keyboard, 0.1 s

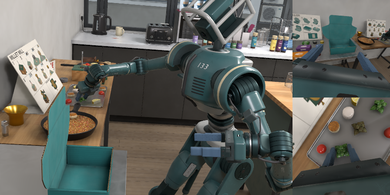R -289 601 1566, -42 82 39, 70 1 72, 39. L 169 399 763, -96 17 21, 24 15 96, 110. Base. Camera 621, 3 34 94, 100 -8 0

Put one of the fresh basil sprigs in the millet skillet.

R> r10 s2 x6
